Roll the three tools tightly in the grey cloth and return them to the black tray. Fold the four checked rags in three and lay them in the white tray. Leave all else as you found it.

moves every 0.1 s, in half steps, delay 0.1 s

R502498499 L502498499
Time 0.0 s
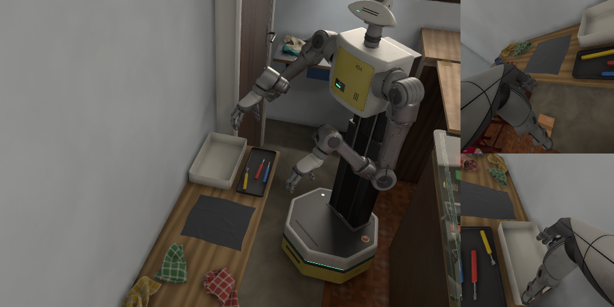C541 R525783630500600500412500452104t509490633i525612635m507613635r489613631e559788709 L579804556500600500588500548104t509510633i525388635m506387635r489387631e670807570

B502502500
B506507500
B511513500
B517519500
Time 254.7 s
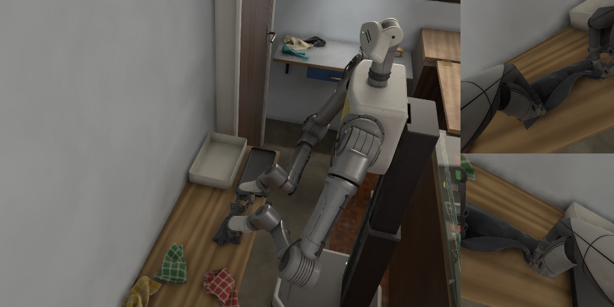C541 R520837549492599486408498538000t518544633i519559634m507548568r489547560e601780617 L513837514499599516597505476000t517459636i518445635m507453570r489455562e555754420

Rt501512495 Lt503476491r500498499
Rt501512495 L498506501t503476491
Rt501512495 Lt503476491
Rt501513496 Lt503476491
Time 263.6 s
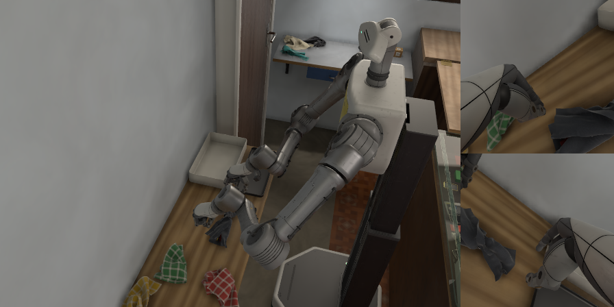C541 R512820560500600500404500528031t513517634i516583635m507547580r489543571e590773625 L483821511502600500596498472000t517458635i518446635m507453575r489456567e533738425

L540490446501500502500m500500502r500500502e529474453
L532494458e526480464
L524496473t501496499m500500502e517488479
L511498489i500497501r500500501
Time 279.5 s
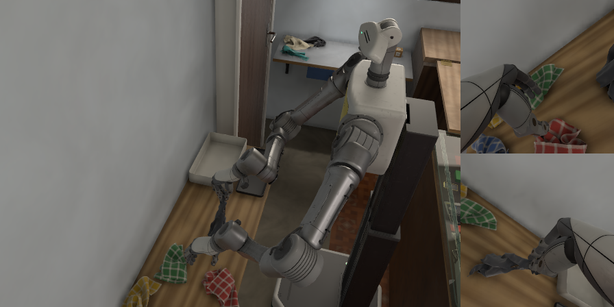C541 R498793524500600500404500528000t517540635i525553635m506552636r489551632e564761595 L482817469500600500596500472057t513486634i525412635m506412636r489412631e548717401

R492474486t503525490e465462495 L497490495
R495480489t503525490e474472496 L498492499
R498486494t503525490e482482496 L500494500
Rt503525490
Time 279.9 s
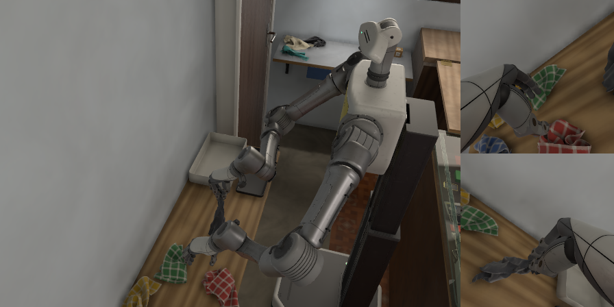C541 R496788521500600500404500528000t517540635i525553635m506552636r489551632e556753594 L481815468500600501596500472057t513486634i525412635m506412636r489412631e548715401

Rt503525490
Rt503525490 L502496501
Rt503525490
Rt503525490
Rt503525490
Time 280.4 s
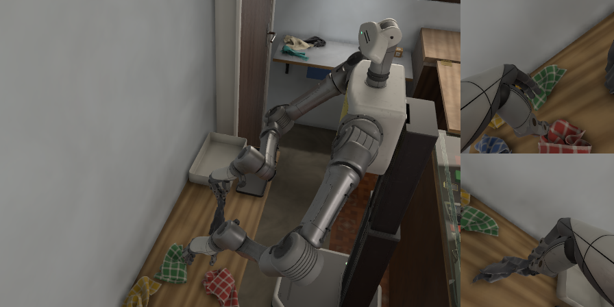C541 R496788521500600500404500528000t517540635i525553635m506552636r489551632e556752594 L481815468500600500596500472057t513486634i525412635m506412636r489412631e548715401

Rt503525490
R502496501t503525490 L502500499502500499500
R501490498t503525490e491486496 L503502497508500498500
R500484494t503525490e482478496 L507504494515500496500
R500480494t503525490e481476497 L508506492521500494500
R500478492t503525490e480474495 L508510490525500493500
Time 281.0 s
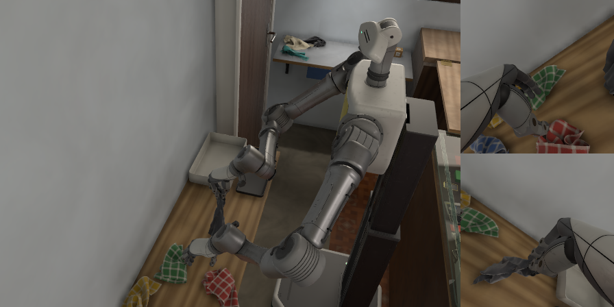C541 R495787520500600500404500528000t517540635i525553635m506552636r489551632e554750594 L481816467502600506596500472057t513486634i525412635m506412636r489412631e549715400

R497476490t503525490e480472493 L507510488529500492500
R497474490t503525490e479472491 L509510487529500492500
R500476492t503525490e481474492 L510510489527500493500
R500478492t503525490e483474492 L508508490523500494500
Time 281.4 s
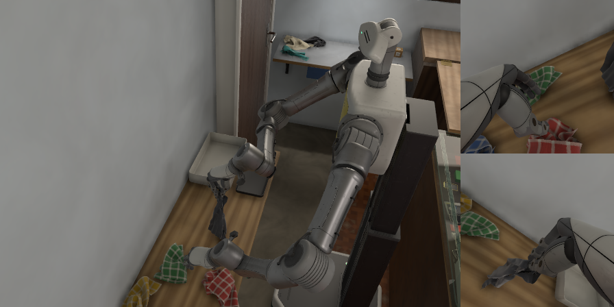C541 R494782518500600500404500528000t517540635i525553635m506552636r489551632e550745594 L482818465508596526596500472057t513486634i525412635m506412636r489412631e555718397

R498484494t503525490e484474494 L506506492519500495500
R499488498t503525490e487478497 L505504497514500496500
Rt503525490e493488498
Rt503525490
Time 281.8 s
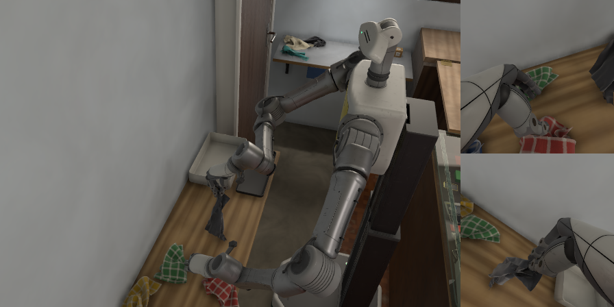C541 R494779516500600500404500528000t517540635i525553635m506552636r489551632e547740593 L484820464512591540596500471057t513486634i525412635m506412636r489412631e559722397

Rt503525490 L502498501
Rt503525490
Rt503525490
Rt503525490
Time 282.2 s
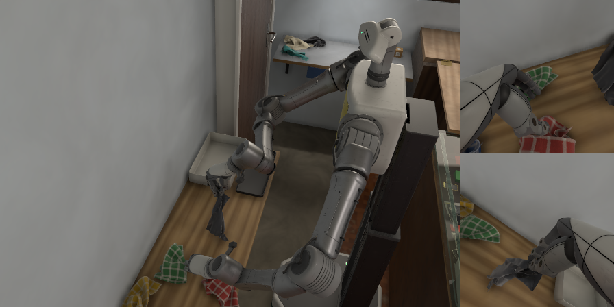C541 R494779516500600500404500528000t517540635i525553635m506552636r489551632e547739593 L484820464512591541596500471057t513486634i525412635m506412636r489412631e559723397

Rt503525490
Rt503525490
Rt503525490
Rt503525490
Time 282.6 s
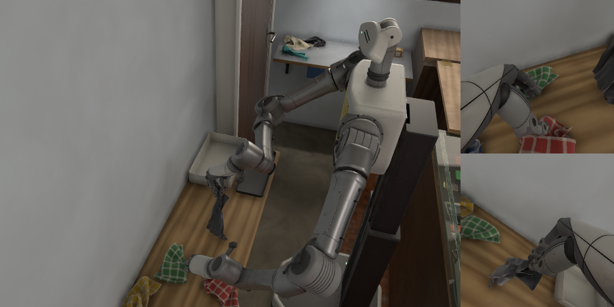C541 R494779516500600500404500528000t517540635i525553635m506552636r489551632e547739593 L484820464512591540596500471057t513486634i525412635m506412636r489412631e559723397

Rt503525490
Rt503525490
Rt503525490
Rt503525490
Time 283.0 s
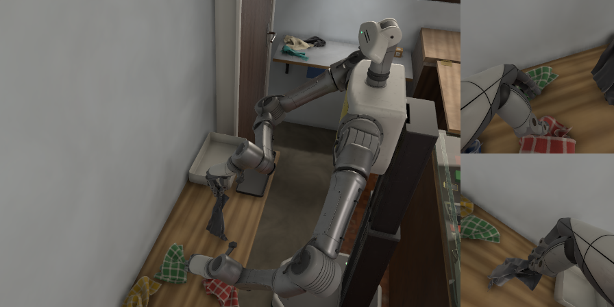C541 R494779516500600500404500528000t517540635i525553635m506552636r489551632e547739593 L484820464512591540596500471057t513486634i525412635m506412636r489412631e559723397

Rt503525490
Rt503525490
Rt503525490
Rt503525490
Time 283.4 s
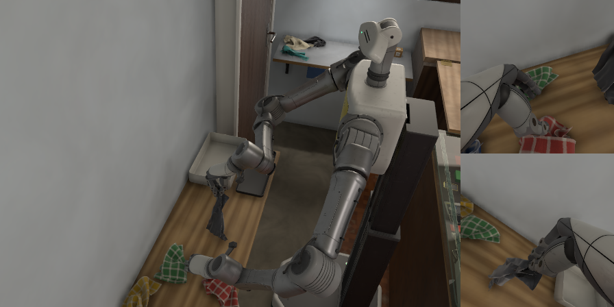C541 R494779516500600500404500528000t517540635i525553635m506552636r489551632e547739593 L484820464512591540596500471057t513486634i525412635m506412636r489412631e559723397

Rt503525490
Rt503525490
Rt503525490
Rt503525490
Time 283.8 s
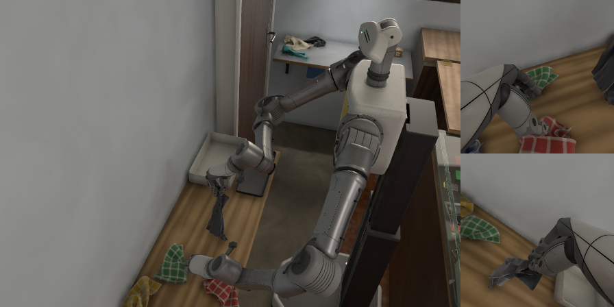C541 R494779516500600500404500528000t517540635i525553635m506552636r489551632e547739593 L484820464512591540596500471057t513486634i525412635m506412636r489412631e559723397

Rt503525490
Rt503525490
Rt503525490
Rt503525490
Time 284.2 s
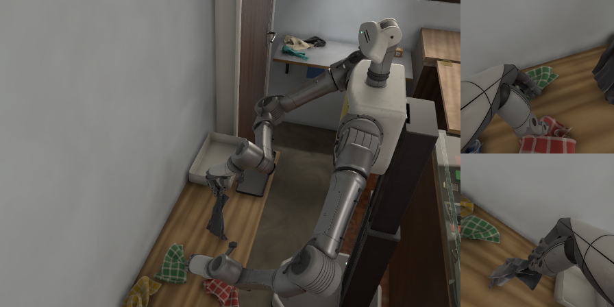C541 R494779516500600500404500528000t517540635i525553635m506552636r489551632e547739593 L484820464512591540596500471057t513486634i525412635m506412636r489412631e559723397

Rt503525490
Rt503525490
Rt503525490
Rt503525490
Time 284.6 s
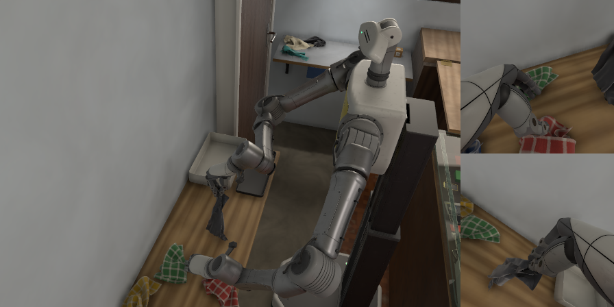C541 R494779516500600500404500528000t517540635i525553635m506552636r489551632e547739593 L484820464512591540596500471057t513486634i525412635m506412636r489412631e559723397

Rt503525490
Rt503525490
Rt503525490
Rt503525490
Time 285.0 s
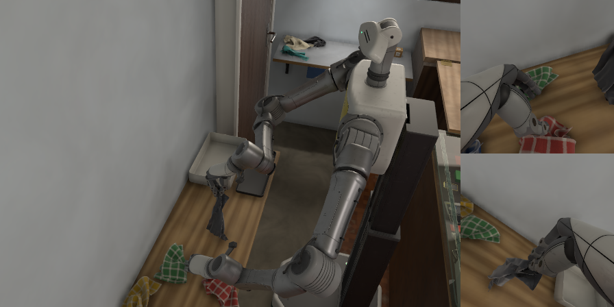C541 R494779516500600500404500528000t517540635i525553635m506552636r489551632e547739593 L484820464512591540596500471057t513486634i525412635m506412636r489412631e559723397

Rt503525490
Rt503525490
Rt503525490
Rt503525490
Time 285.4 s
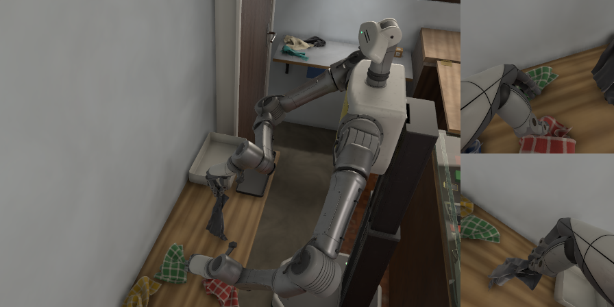C541 R494779516500600500404500528000t517540635i525553635m506552636r489551632e547739593 L484820464512591540596500471057t513486634i525412635m506412636r489412631e559723397

Rt503525490
Rt503525490
Rt503525490
Rt503525490
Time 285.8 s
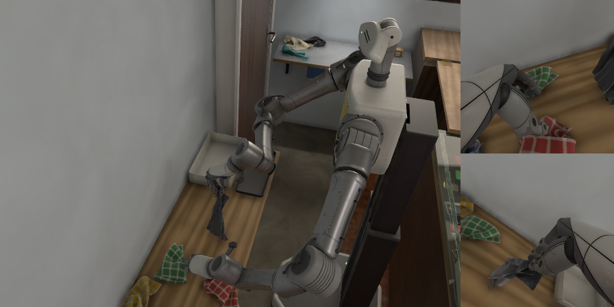C541 R494779516500600500404500528000t517540635i525553635m506552636r489551632e547739593 L484820464512591540596500471057t513486634i525412635m506412636r489412631e559723397

Rt503525490
Rt503525490
R502496501500498500500t503525490 L503498503t501497500i500503500m500504500r500503500
R501496504500492500500t503525490 L500496508502500499500t501493500i500507500m500507500r500507500
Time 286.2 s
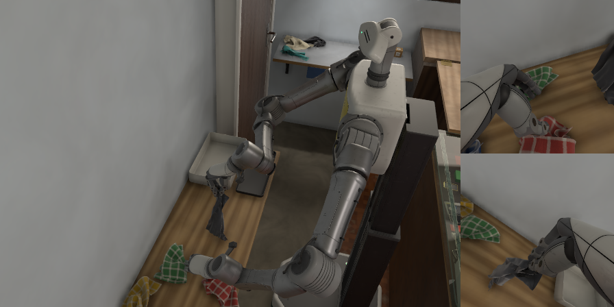C541 R494779516500600500404500528000t517540635i525553635m506552636r489551632e547739593 L484820464512591540596500471057t513486634i525412635m506412636r489412631e559723397

R500498508500484500500t503525490 L499496513506500498500t502490501i500510500r500510500
R499498511500480500500t503525490 L498498517506500498500t501496500i500505500m500506500r500505500
R499496511498478501500t503525490 L499498519506500498500t500497500i500504500m500505500r500504500
R499496513498474501500t503525490 L497496521508500498500m500501500
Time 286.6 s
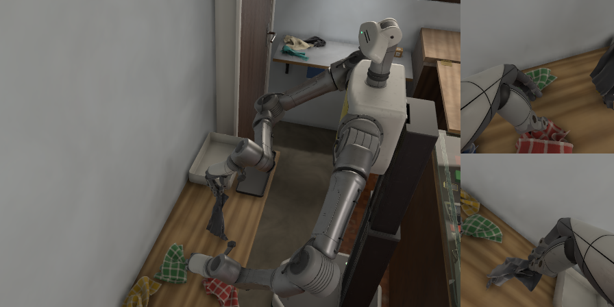C541 R493779517501600500402500518000t517540635i525553635m506552636r489551632e547739597 L483820467513589543596500471041t514477634i525421635m506420636r489421632e558723398

R499496513498470501500t503525490 L498496523510498497500t500491499i500505499m500502499
R495496514500468500500t503525490e492482539 L496496524510498497500t500499500i500501500m500501500
R495498514500468500500t503525490e492478541 L496498526510500497500t500497500i500502500m500503500
R495496514498466501500t503525490 L495498528510500497500t500503500i500498500m500501500
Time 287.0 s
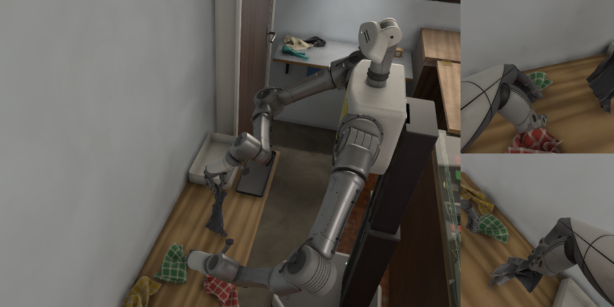C541 R492779520500600501400500496000t517540635i525553635m506552636r489551632e546736606 L482820471515586549596500472032t515473634i525425635m506423635r489422632e557726399

R496496516498464501500t503525490 L495496528512500497500i500499500
R496498518498462501500t503525490 L495496528512500497500t500502500m500499500
R496498518498462501500t503524490 L496496530512500499500
R496496518500462500500t503524490 L496496532512500499500
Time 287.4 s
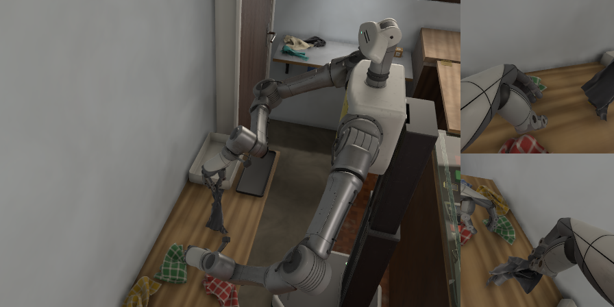C541 R490779523500600500406500466000t517540635i525553635m506552636r489551632e546731617 L480819479517580557596500472035t514475634i525424635m506424635r489423632e554730403

R496496516499462498500t503524490 L495498528510500497500
R496496516498462499500t503524491 L495498528510500497500
R494496516498464501500t503524491e495466528 L495498528512500497500
R496496516498466501500t503524491 L495496528512500497500
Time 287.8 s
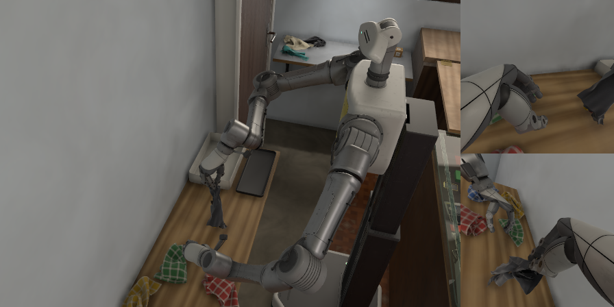C541 R489778526500600500420500440000t517540635i525553635m506552636r489551632e545725624 L479819485519575564596500471036t514476634i525424635m506423635r489423632e552733406

R496496516499466498500t503524491 L495496526510500497500
R495498514499468498500t503524491 L496496526508500498500
R497498511498472501500t503524491 L498498523508500498500
R497496513498474501500t503524491 L497498521508498498500
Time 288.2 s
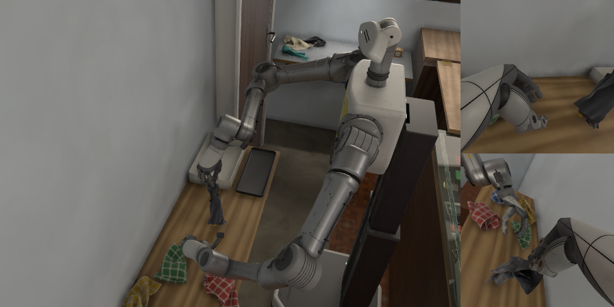C541 R488778528500600500435500424000t517540635i525553635m506552636r489551632e544720627 L477819490521570568596500471036t514476634i525424635m506423635r489423632e551735408

R499496513500476500500t503524490 L497496519508498498500
R500496508500480500500t503524490 L498496517506500498500
R500498506499484498500t503524491 L499498513504500499500
R500496506500488500500t503524491 L501498510504500499500
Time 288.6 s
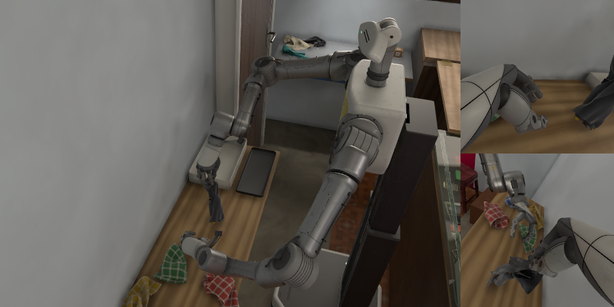C541 R487778531500600500450500414000t517541635i525553635m506552636r489551632e543714629 L476818495522566572596500472036t514476634i525424635m506423635r489423632e549738410

R502496506500492500500t503524491
Rt503524491
Rt503524490
Rt503524490
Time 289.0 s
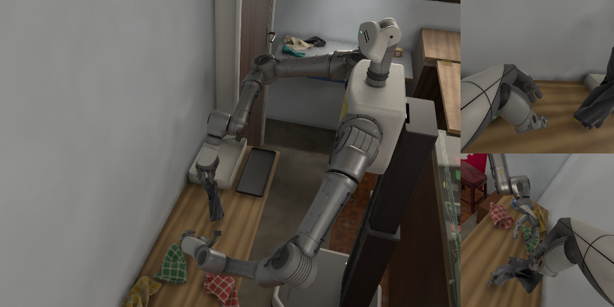C541 R486778531500600500455500410000t517541635i525553635m506553636r489551632e542712629 L476818496522564573596500472036t514476634i525424635m506423635r489423632e549738411

Rt503524491 L502498501
Rt503524491
Rt503524491
Rt503524491
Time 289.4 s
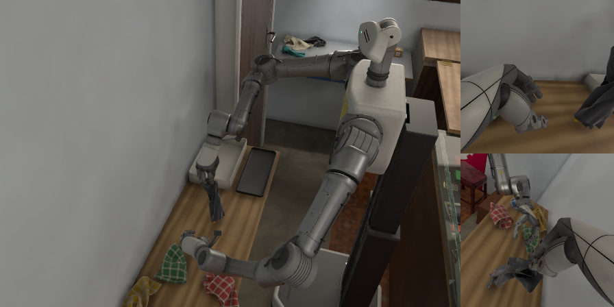C541 R486778531500600500455500411000t517541635i525553635m506552636r489551632e542712629 L476818496522564573596500472036t514476634i525424635m506423635r489423632e549739411

Rt503524490
Rt503524490
Rt503524491
Rt503524491
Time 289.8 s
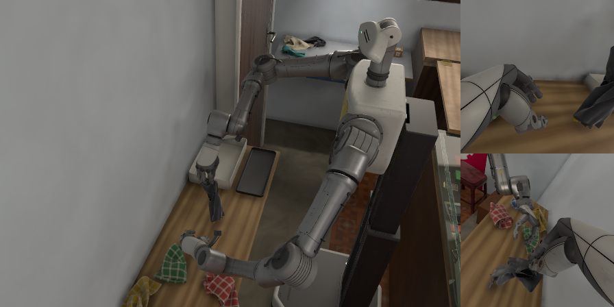C541 R486778531500600500455500411000t517541635i525553635m506552636r489551632e542712629 L476818496522564573596500472036t514476634i525424635m506423635r489423632e549739411

Rt503524491
Rt503524491
Rt503524490
Rt503524490
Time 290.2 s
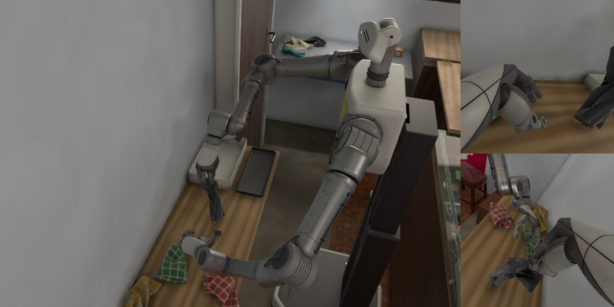C541 R486778531500600500455500411000t517541635i525553635m506553636r489551632e542712629 L476818496522564573596500472036t514476634i525424635m506423635r489423632e549739411

Rt503524491
Rt503524491
Rt503524491
Rt503524491
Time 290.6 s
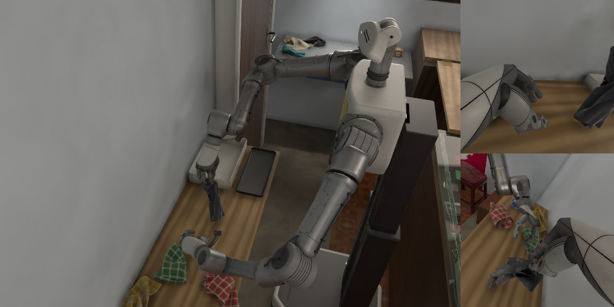C541 R486778531500600500455500411000t517541635i525553635m506553636r489551632e542712629 L476818496522564573596500472036t514476634i525424635m506423635r489423632e549739411

Rt503524490
Rt503524490
Rt503524491
Rt503524491
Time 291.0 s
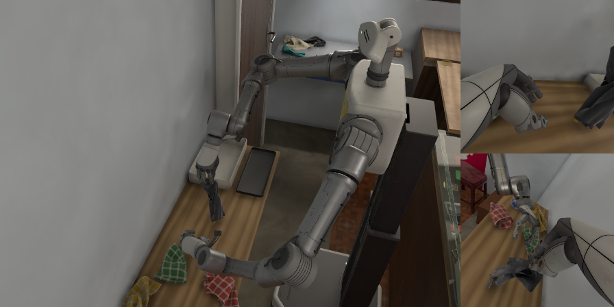C541 R486778531500600500455500411000t517541635i525553635m506553636r489551632e542712629 L476818496522564573596500472036t514476634i525424635m506423635r489423632e549739411

Rt503524491
Rt503524490
Rt503524490
Rt503524491
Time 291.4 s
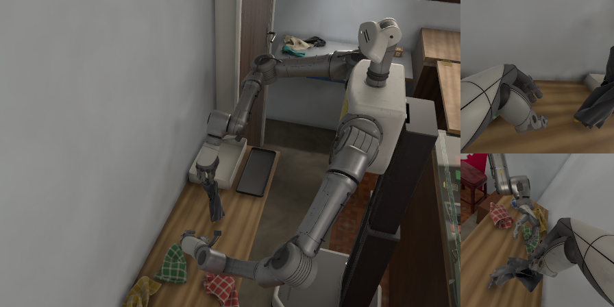C541 R486778531500600500455500411000t517541635i525553635m506553636r489551632e542712629 L476818496522564573596500472036t514476634i525424635m506423635r489423632e549739411

Rt503524491 L503498503t500502500i500498500m500498500r500498500
R504494501t503524491 L506502509502500499500
R504488501t503524491 L509506512
R502482501t503524490 L513508517504500499500
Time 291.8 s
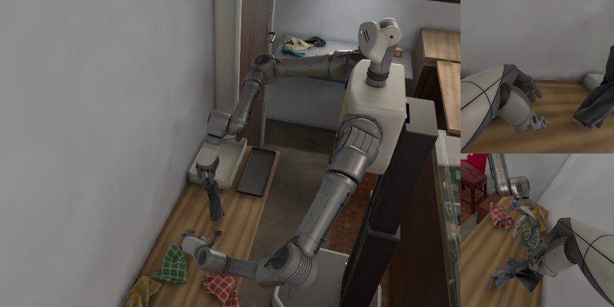C541 R486778531500600500455500411000t517541635i525553635m506553636r489551632e542712629 L477819497522564574596500472039t514477634i525422635m506422635r489421632e549739411

R502480501t503524490 L514510521
R504478501t503524491 L514514523504500501500
R504476501t503524491 L517514525504500501500
R502476501t503524491 L517514525504500499500
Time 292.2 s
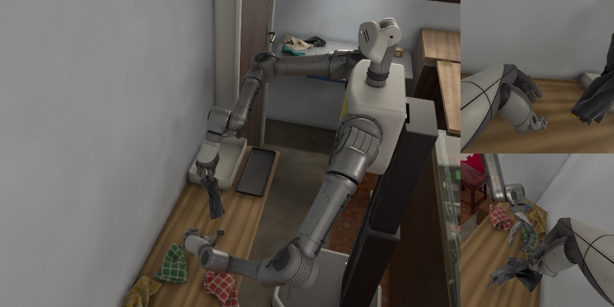C541 R486773531500600500455500411000t517541635i525553635m506553636r489551632e542709630 L479822502522561576596500471039t514477634i525422635m506421635r489421632e551745414

R502478501t503524490 L517514525506500498500
R502480501t503524490e496482499 L514514523
R502480501t503524491 L512512522504500499500
R504484501t503524491 L510508516
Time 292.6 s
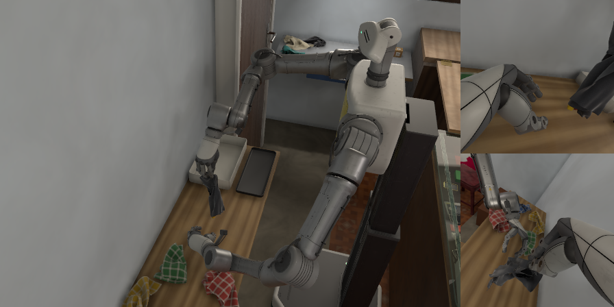C541 R486769531500600500455500411000t517541635i525553635m506552636r489551632e541707630 L482825506523558578596500471039t514477634i525422635m506421635r489421632e552748416

R504488501t503524491 L509504510
Rt503524491 L506500507
Rt503524490
Rt503524490 L502498501
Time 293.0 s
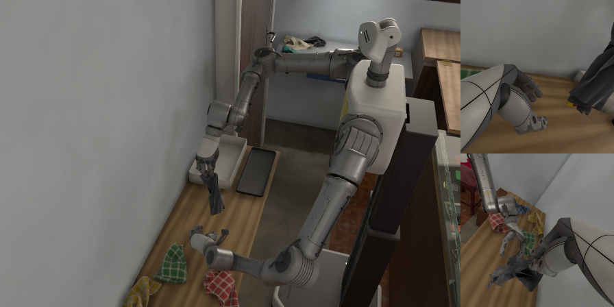C541 R486768531500600500455500411000t517541635i525553635m506553636r489551632e541705630 L483827508523558578596500471039t514477634i525422635m506421635r489421632e553750418

Rt503524491
Rt503524491
Rt503524491
Rt503524490
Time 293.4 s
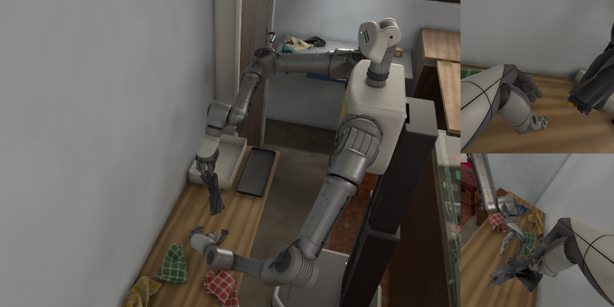C541 R486768531500600500455500411000t517541635i525553635m506553636r489551632e541705630 L483827508523558578596500471039t514477634i525422635m506421635r489421632e553750418

Rt503524490
Rt503524491
Rt503524491
Rt503524491
Rt503524491
Rt503524490
Rt503524490
Rt503524491
Rt503524491 Lt500501501i500498501m500501500
Rt503524491 Lt499508502i499490502m499510494r500506497
Rt503524490 Lt497519502i496478502m499527475r499521485
Rt503524490 Lt496527499i495475499m500527459r500533465
Rt503524491 Lt497523497i494479496m501517457r500528451
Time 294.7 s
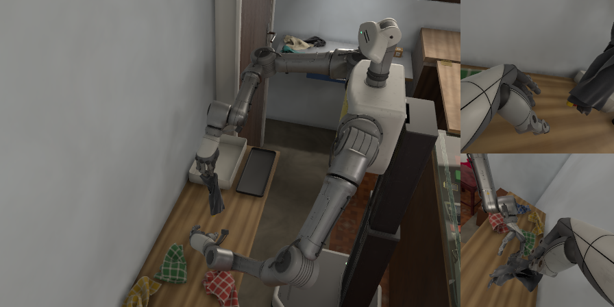C541 R486768531500600500455500411000t517541635i525553635m506553636r489551632e541705630 L483827508523558578596500471052t511491636i522404638m505443617r488437621e553750418

Rt503524491 Lt498514497i495488497m501506475r502512460
Rt503524491 Lm501501488r501502478
Rt503524491 Lm500500495r500499492
Rt503524490
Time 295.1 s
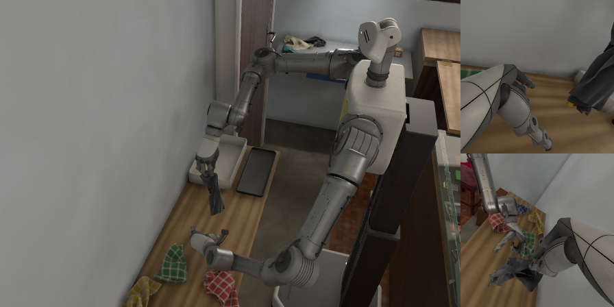C541 R486768531500600500455500411000t517541635i525553635m506553636r489551632e541705630 L483827508523558578596500471073t509510633i516387634m507453582r489457573e553750418

Rt503524490 Lm500500499
Rt503524491 L502498501502500499500t501494501i500503501
Rt503524491 L503498503t501491501i500506501
Rt503524491 L503498505502500499500t502489501i500509501
Rt503524490 L503498505t502490500i500510500
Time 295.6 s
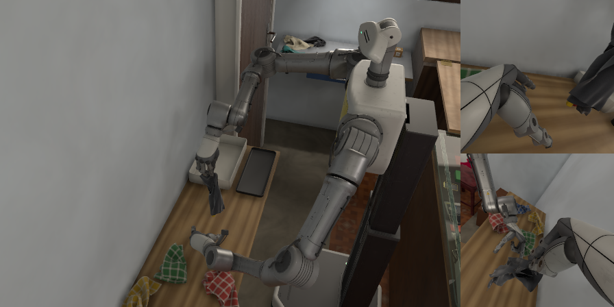C541 R486768531500600500455500411000t517541635i525553635m506553636r489551632e541705630 L483827508524557579596500471066t510505634i516391635m507453580r489457572e553751418

Rt503524490 L504500507502500499500t502490500i500510500
Rt503524491 L504500507504498499500t502490500i500510500
Rt503524491 L504498509t502490500i500510500
Rt503524491 L506498509502500499500t502490500i500510500
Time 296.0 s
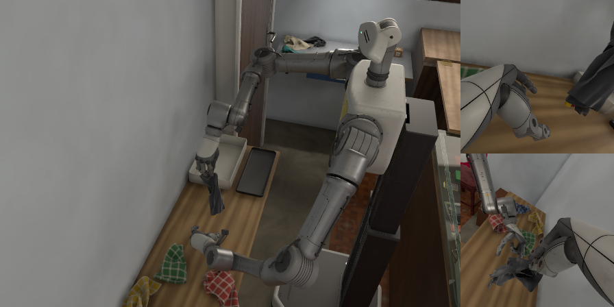C541 R486768531500600500455500411000t517541635i525553635m506553636r489551632e541705630 L483827510524555580596500472046t512491634i516405636m507453580r489457572e553752419

Rt503524491 L507498511504500499500t502490500i500510500
Rt503524490 L507500511504500499500t502491500i500511500
Rt503524490 L507500513t501493500i500511500
Rt503524490 L506498513502500499500t501493500i500505500
